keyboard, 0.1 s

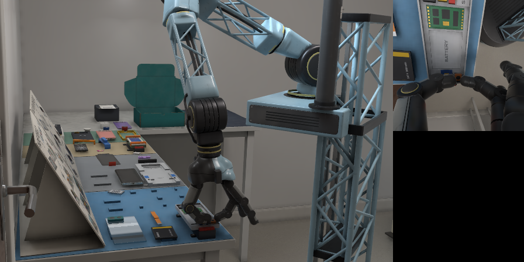R 59 497 1243, 9 100 2, 95 -9 30, 6, tips 0 -17 158, 30 94 176, 0 13 161, -30 100 175. Base. Camera 1336, 1 21 98, 100 -3 0

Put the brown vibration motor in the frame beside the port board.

> f3 x6
